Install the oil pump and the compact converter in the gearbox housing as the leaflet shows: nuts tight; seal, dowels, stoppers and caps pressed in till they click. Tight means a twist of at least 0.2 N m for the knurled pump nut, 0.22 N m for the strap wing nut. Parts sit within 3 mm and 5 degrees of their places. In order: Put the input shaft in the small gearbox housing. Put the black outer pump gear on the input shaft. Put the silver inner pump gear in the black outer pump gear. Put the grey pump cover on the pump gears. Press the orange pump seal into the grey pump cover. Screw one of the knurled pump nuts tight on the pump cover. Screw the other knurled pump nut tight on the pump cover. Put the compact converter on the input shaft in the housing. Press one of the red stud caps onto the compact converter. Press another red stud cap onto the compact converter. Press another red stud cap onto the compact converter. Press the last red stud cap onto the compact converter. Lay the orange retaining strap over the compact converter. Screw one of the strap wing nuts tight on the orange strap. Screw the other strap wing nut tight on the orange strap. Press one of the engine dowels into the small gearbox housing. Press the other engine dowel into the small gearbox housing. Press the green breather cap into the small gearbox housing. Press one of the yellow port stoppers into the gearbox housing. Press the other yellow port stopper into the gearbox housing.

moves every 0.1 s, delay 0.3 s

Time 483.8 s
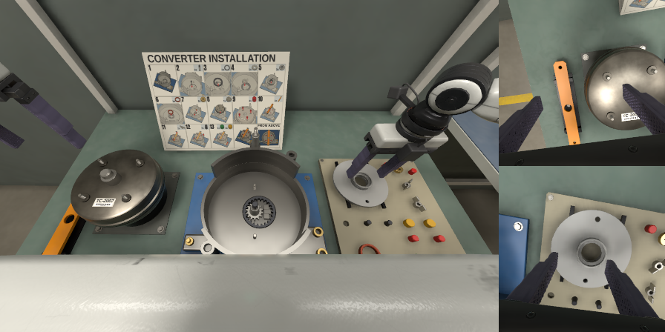C556 R581611318500600501600500501075e631532262 L391577319500600500600500499128e364533252 E500557

hold
hold
hold
R500510500
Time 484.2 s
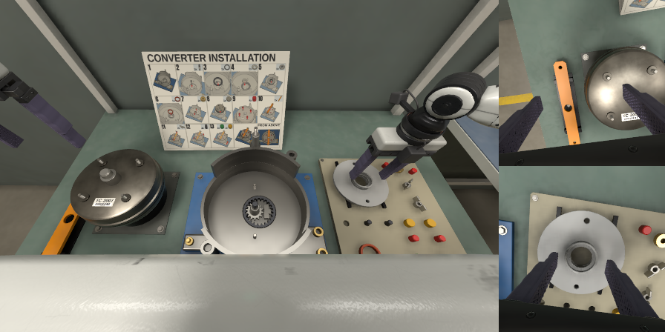C556 R584615319500600500600500499075e631532262 L391576319500600500600500499128e364533252 E500557

R500519500
R499518500
R500512500
R500506500
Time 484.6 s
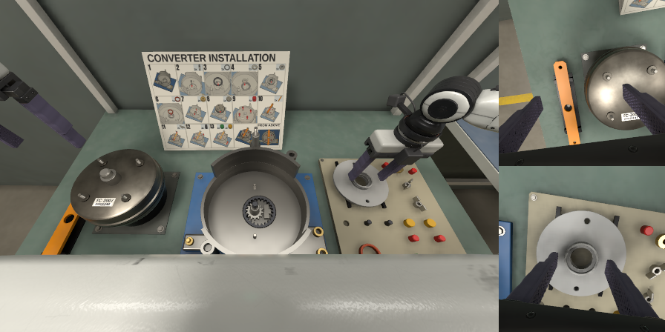C556 R584618319500600500600500499075e631532262 L391576319500600500600500499128e364533252 E500557

hold
hold
R500500500500500500473
hold
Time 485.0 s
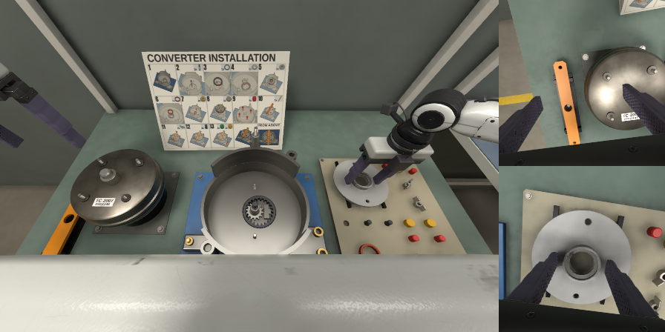C556 R584622319500600500600500499075e630534263 L391576319500600500600500499128e364533252 E500557

hold
hold
R500498500
R500488500
R498474500
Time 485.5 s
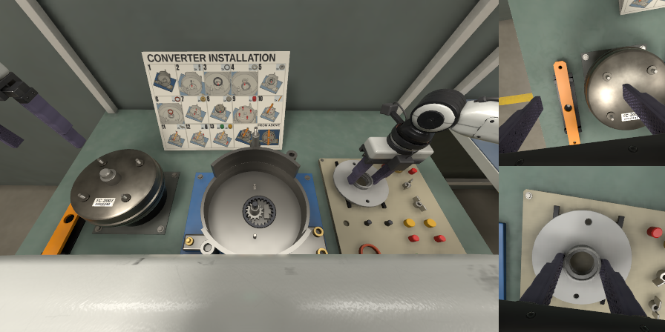C556 R584622319500600500600500499058e630534263 L391576319500600500600500499128e364533252 E500557

R492461498
R485453496
R476453493
R469457490e494486512
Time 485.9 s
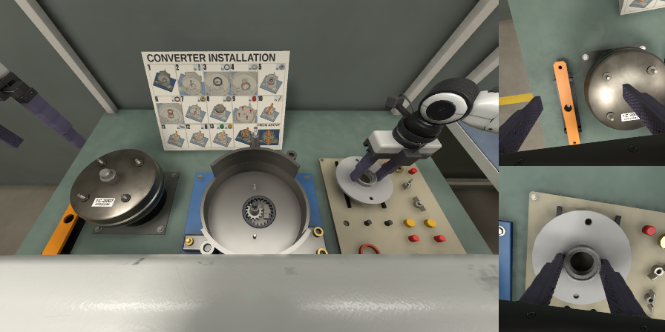C556 R584615319500600500600500499058e630533262 L390576318500600500600500499128e364533252 E500557

R465461489e492485516
R462464488500500501500e488483519
R459468487
R457471486
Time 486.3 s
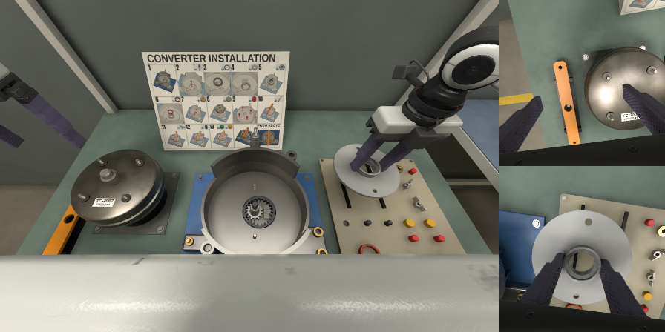C556 R572596315501600500600499499058e629528265 L391577319500600500600500499128e364534252 E500557

R454476485
R452482485
R451488484
R450492484
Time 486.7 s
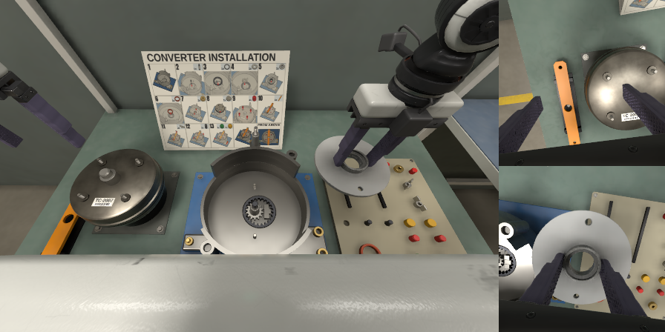C556 R554582309500600500600500499058e623520275 L391576319500600500600500499128e364533252 E500557

R449496483e460485529
R449500484e456487527
R450505484e454493525
R452511484e453498522
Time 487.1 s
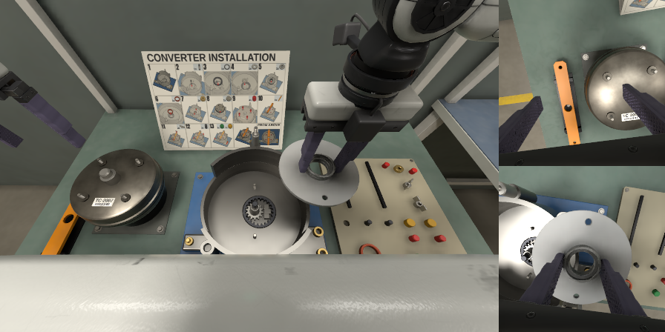C556 R532577302500600500600500499058e608514289 L391576318500600500600500499128e364533252 E500557

R458521487e458505518
R467530490e465512514
R480530494e479514509
R492525497e491513505
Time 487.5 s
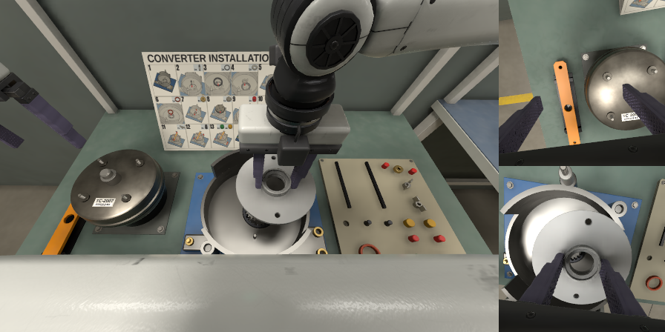C556 R510582295501600500600499499058e587511301 L391576318500600500600500499128e364533252 E500557

R498514500e498508502
R500504500e500501500 L500500500
hold
hold
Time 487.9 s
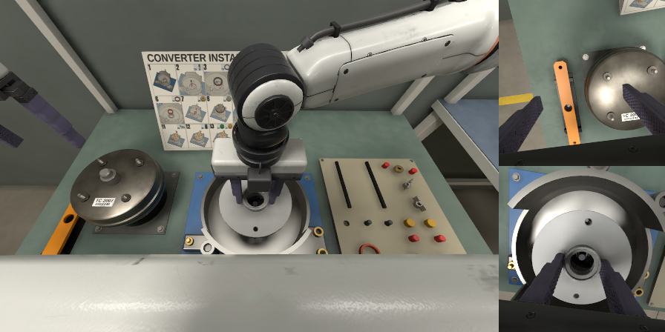C556 R503594292500600500600500499058e576516305 L391576319500600500600500499128e364533252 E500557

R500509501
R500520501
R500522499
R501519499
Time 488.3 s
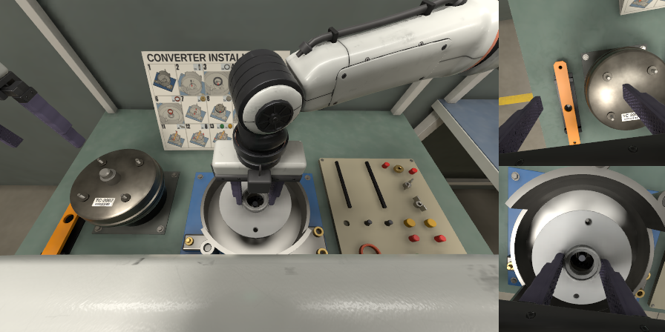C556 R503594293500600500600500499058e576516305 L390576319500600500600500499128e364533252 E500557

R501516499
R500512500
R500512501
R500511500
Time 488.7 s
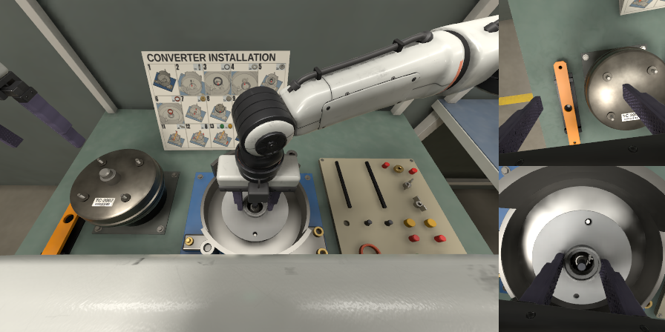C556 R503604293500600500600500499058e575521306 L391576319500600500600500499128e364533252 E500557

R500506500
R500501500
hold
hold
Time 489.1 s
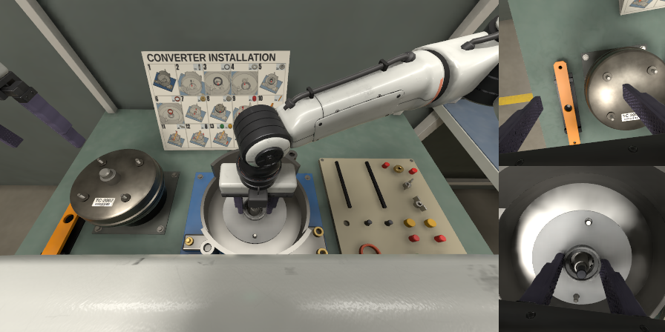C556 R503610293500600500600500499058e575525307 L391576319500600500600500499128e364533252 E500557

R500501500500500500511
hold
hold
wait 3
R500494500
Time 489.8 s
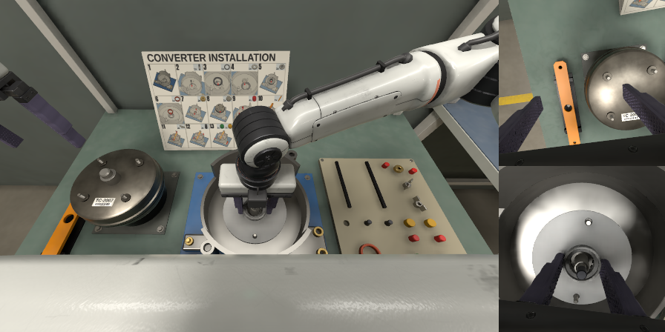C556 R503610293500600500600500499064e574525307 L391576319500600500600500499128e364533253 E500557

R500483500
R503474500
R507470500
R516473501500500500497
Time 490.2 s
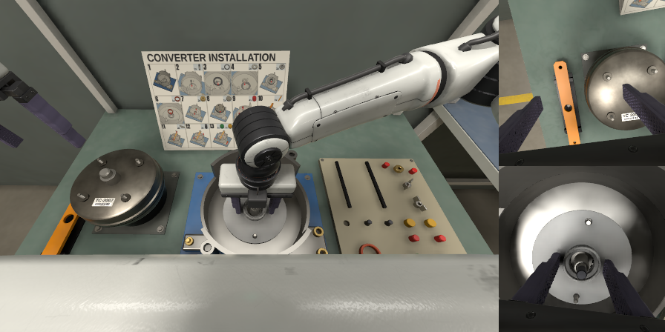C556 R503609293500600500600500499069e575525307 L390576319500600500600500499128e364533252 E500557

R527480503e530485489
R538488504
R545495504
R548500505
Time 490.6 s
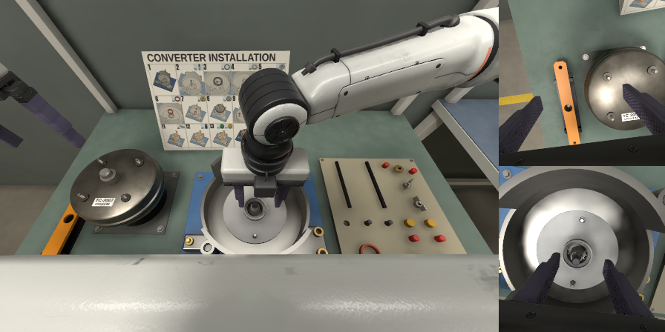C556 R507597293500600500600500499069e580519305 L391576319500600500600500499128e364533252 E500557

R549503505
R549505505
R548507505
R548510504
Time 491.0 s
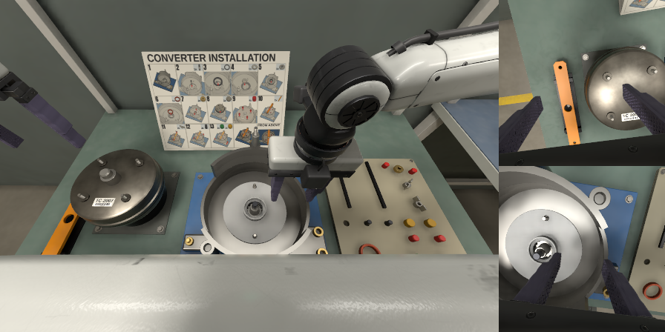C556 R525594295499600500600501499066e601518295 L390576319500600500600500499128e364533252 E500557

R547513504e533509460
R546517504
R544520505
R541524504
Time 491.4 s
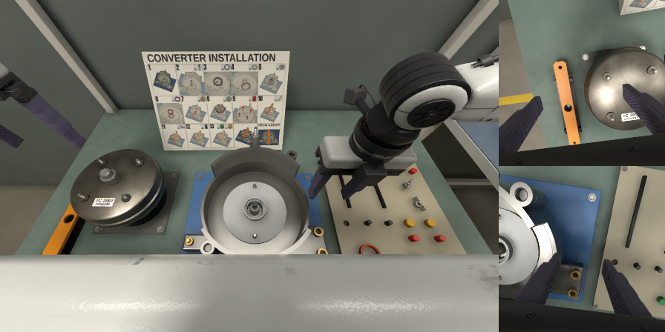C556 R547597297499600500600501499066e620523279 L391576319501600500600499499128e364533252 E500557

R538528504
R529528503
R517525502
R508517501
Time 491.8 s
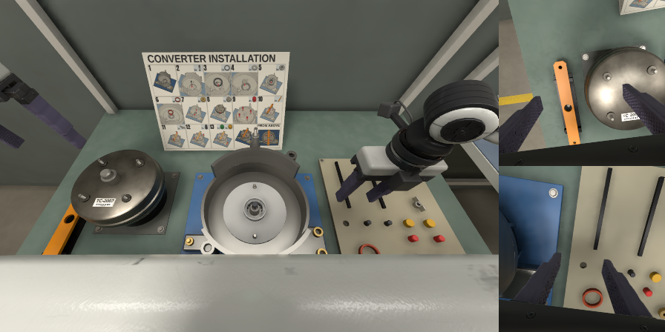C556 R567607299499600500600501499066e631528261 L390577319500600500600500499128e364533252 E500557

R503507500
R500501500
hold
hold
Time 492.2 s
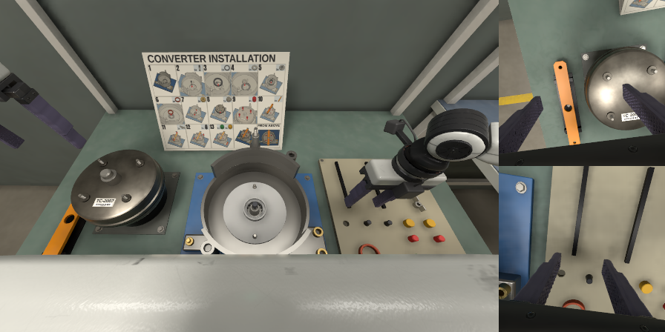C556 R576618299500600500600500499066e633532255 L390577319500600500600500499128e364533252 E500557

hold
B499500500
B491500500
B476500500
B461500500
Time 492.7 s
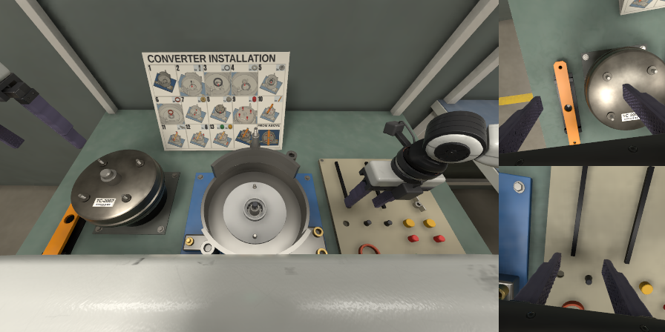C556 R576618299500600500600500499066e633532255 L390577319500600500600500499128e364533252 E500557

B452500500
B450500500
B456500499
B468500499
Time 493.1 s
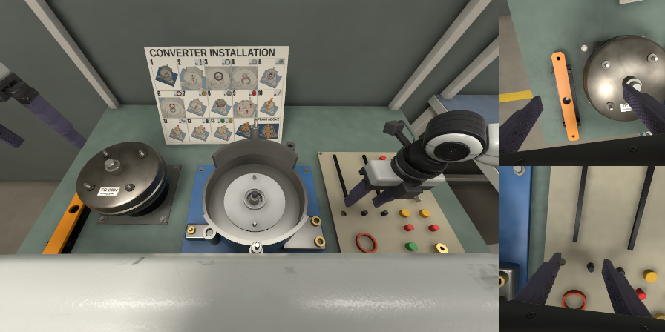C556 R576618299500600500600500499066e633532255 L391577318500600500600500499128e364533252 E500557

B484500500
hold
hold
hold
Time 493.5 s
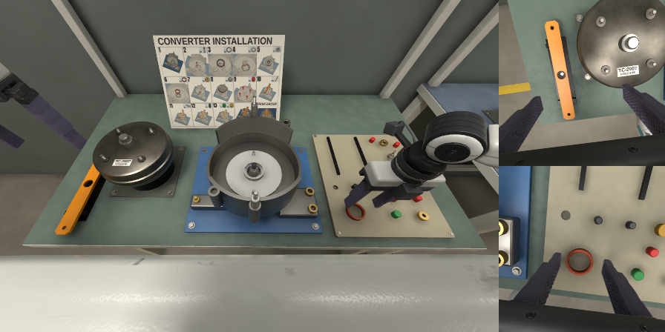C556 R576618300500600500600500499066e633532256 L390576319500600500600500499128e364533253 E500557

hold
hold
hold
R499510498
